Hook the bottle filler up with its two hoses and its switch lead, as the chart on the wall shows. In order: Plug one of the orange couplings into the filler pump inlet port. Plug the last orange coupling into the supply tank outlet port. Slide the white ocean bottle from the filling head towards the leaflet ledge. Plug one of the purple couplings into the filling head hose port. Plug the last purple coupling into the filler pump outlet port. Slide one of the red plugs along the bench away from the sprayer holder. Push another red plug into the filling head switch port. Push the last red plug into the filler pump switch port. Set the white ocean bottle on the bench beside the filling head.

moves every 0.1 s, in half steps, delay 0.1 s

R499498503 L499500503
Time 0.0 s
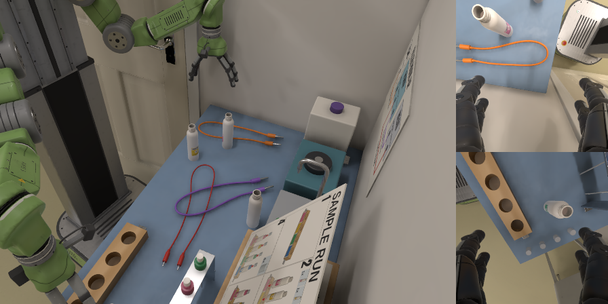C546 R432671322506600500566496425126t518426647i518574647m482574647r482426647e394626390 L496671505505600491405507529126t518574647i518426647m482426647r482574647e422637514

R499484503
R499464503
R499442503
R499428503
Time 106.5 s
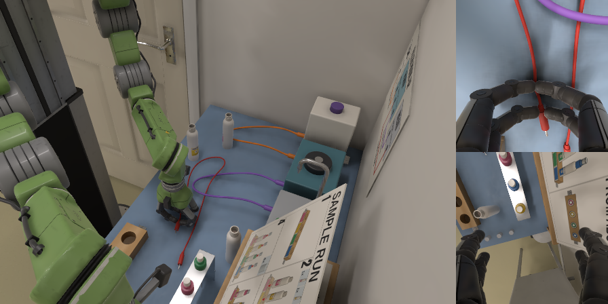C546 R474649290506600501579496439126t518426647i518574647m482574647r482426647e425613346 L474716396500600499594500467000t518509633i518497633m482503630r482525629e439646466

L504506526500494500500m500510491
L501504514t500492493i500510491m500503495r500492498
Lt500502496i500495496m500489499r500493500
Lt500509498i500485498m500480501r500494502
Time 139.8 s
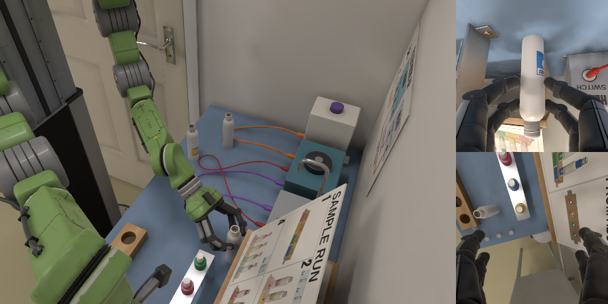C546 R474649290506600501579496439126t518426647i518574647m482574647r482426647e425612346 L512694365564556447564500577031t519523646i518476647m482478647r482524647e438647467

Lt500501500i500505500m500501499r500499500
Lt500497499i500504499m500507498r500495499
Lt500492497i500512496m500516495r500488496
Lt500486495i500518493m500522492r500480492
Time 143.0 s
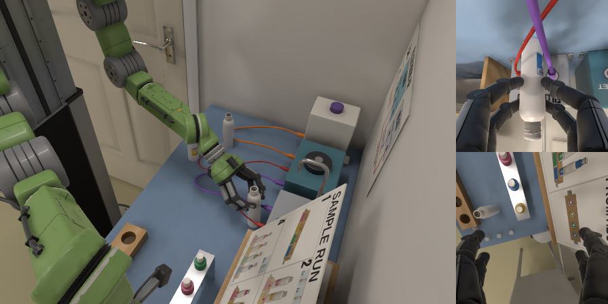C546 R474649290506600501579496439126t518426647i518574647m482574647r482426647e425612346 L526694394564555447564500577022t519519646i518481646m482482646r482520646e431647480

hold
hold
L502502500
L505502497t499491497i500514495m500516495r500485495
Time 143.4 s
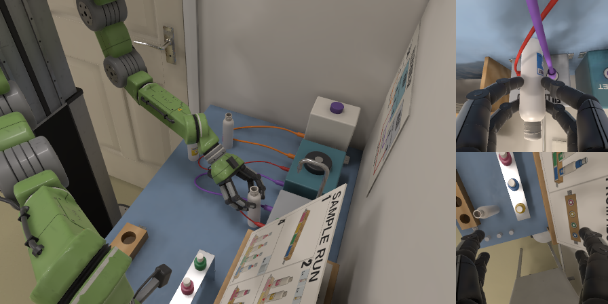C546 R474649290506600501579496439126t518426647i518574647m482574647r482426647e425612346 L526694394564556447564500577022t519519646i518481646m482482646r482520646e431647480

Lt500497499i500505499m500506499r500495499
Lt500501500i500499500m500499500r500501500
Lt500501500i500499500
Lt500502500i500498500m500499499r500501499
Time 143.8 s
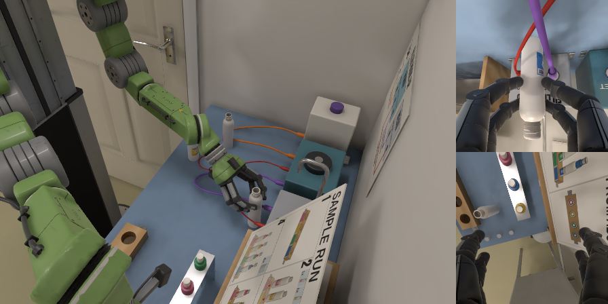C546 R474649290506600501579496439126t518426647i518574647m482574647r482426647e425612346 L527694393564556447564500577024t519520646i518480646m482480647r482522647e431647479

Lt500502500i500498500m500499499r500502499
Lt500506500i500494500m500494499r500505500
Lt500513500i500488500m500486500r500512500
Lt500511500r500510500
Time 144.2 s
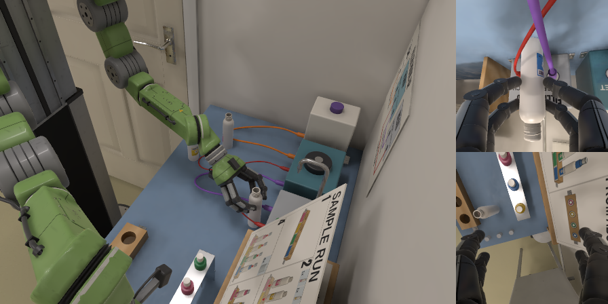C546 R474649290506600501579496439126t518426647i518574647m482574647r482426647e425612346 L527695393564556447564500577030t519523646i518477646m482477646r482524646e431647479

Lm500492500r500507500
Lm500498500
hold
L498498502
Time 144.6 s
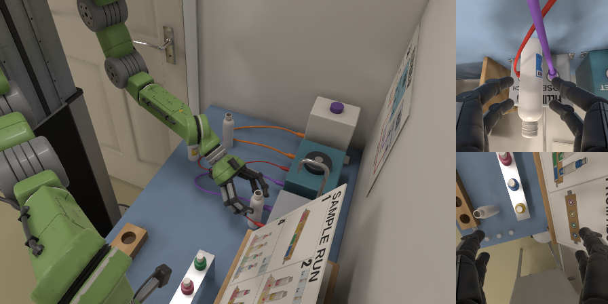C546 R474649290506600501579496439126t518426647i518574647m482574647r482426647e425612346 L527695393564556447564500577051t519534646i518467646m482466646r482534646e431647479

L492492508
L485484514
L476474520
L466466524
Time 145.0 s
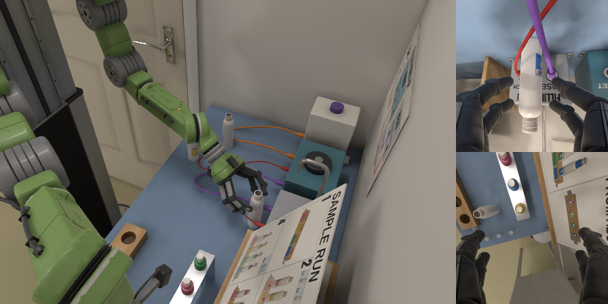C546 R474649290506600501579496439126t518426647i518574647m482574647r482426647e425612346 L526693395564556447564500577052t519534646i518466646m482466646r482534646e430647481

L456452524
L447440522t499503500i500496500m500496500r500503500e466490540
L444430514t499509500i500491500m500491500r500509500e472488539
L446428506t500513500i500486500m500486500r500513500e483486534
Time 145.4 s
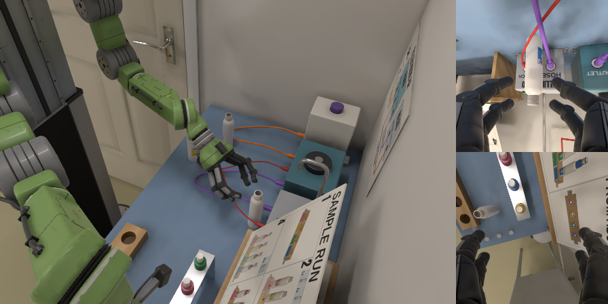C546 R474649290506600501579496439126t518426647i518574647m482574647r482426647e425612346 L517684399564556447564500577053t519535646i518466646m482466646r482535646e423645488

L452432496m500489500e494488528
L457440491r500507500
L463448490
L469456490
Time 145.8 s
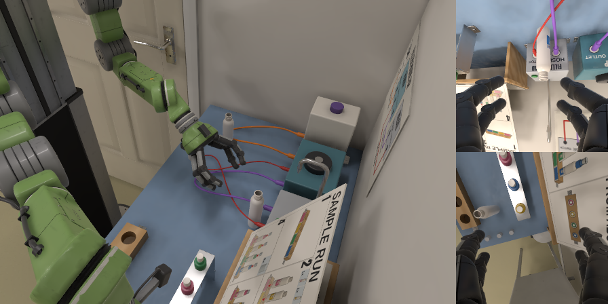C546 R474649290506600501579496439126t518426647i518574647m482574647r482426647e425612346 L507670399564556447564500577078t519547646i518453646m482453647r482547646e421642494

L475466491
L482474492
L489486496
hold
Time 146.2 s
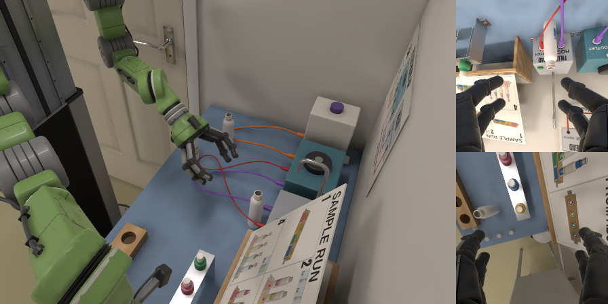C546 R474649290506600501579496439126t518426647i518574647m482574647r482426647e425612346 L502663397564555447564500577079t519547646i518452646m482452646r482548646e422641496

hold
hold
hold
hold
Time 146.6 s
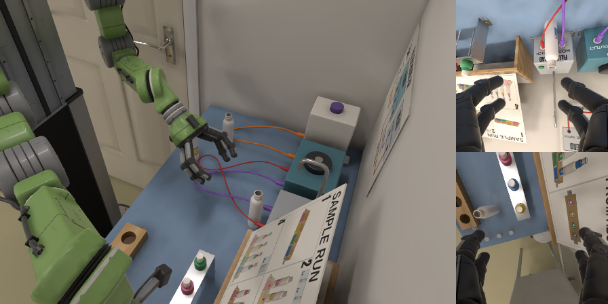C546 R474649290506600501579496439126t518426647i518574647m482574647r482426647e425612346 L501662397564556447564500577079t519547646i518452646m482452646r482548646e423641496

hold
hold
hold
hold
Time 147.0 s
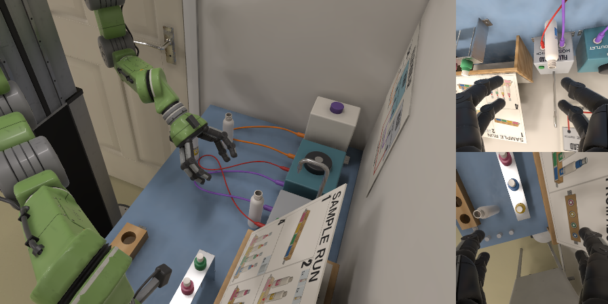C546 R474649290506600501579496439126t518426647i518574647m482574647r482426647e425612346 L501662397564556447564500577079t519547646i518452646m482452646r482548646e423641496

hold
hold
hold
hold
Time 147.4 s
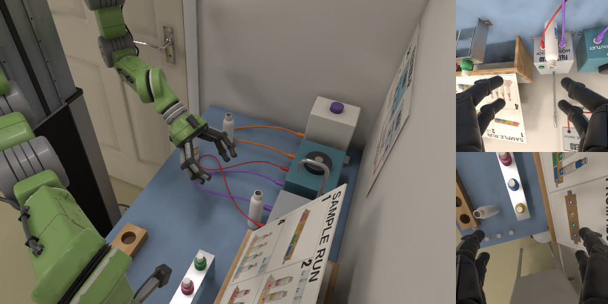C546 R474649290506600501579496439126t518426647i518574647m482574647r482426647e425612346 L501662397564556447564500577079t519547646i518452646m482452646r482548646e423641496

hold
hold
hold
hold
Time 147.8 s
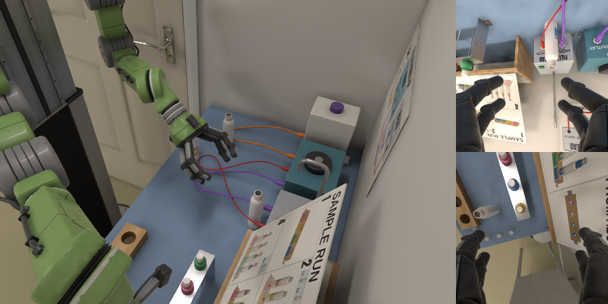C546 R474649290506600501579496439126t518426647i518574647m482574647r482426647e425612346 L501662397564556447564500577079t519547646i518452646m482452646r482548646e423641496

done
